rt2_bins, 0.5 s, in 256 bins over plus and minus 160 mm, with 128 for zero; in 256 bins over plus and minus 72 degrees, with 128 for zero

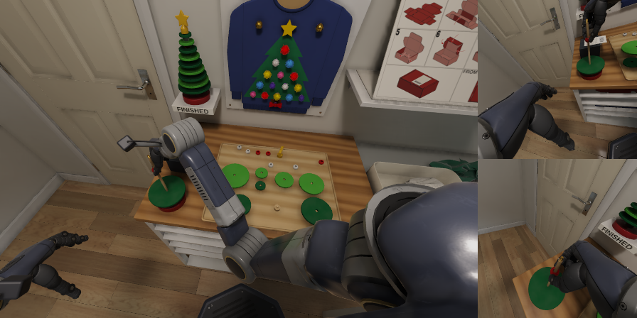R 526 72 190, -3 39 -92, 100 9 0, 7, tips 16 32 125, 15 64 126, 6 44 68, -10 41 60, -21 40 54. L 332 272 167, 0 -26 -97, -100 0 0, 96, tips 15 12 123, 21 -106 124, 4 -106 125, -13 -107 122, -28 -104 102. Base. Head -22 50. Camera 104 -27 656, 60 -24 -77, -37 -93 0

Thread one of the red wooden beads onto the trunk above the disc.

0 128 128 58 128 128 128 255 128 128 128 128 128 128 128 128 128 128 128 128 128 128 128 128 128 128 128 128 128 0 128 128 128 128 128 128 128 128 128 128 128 128 128 128 128 128 128 128 128 128
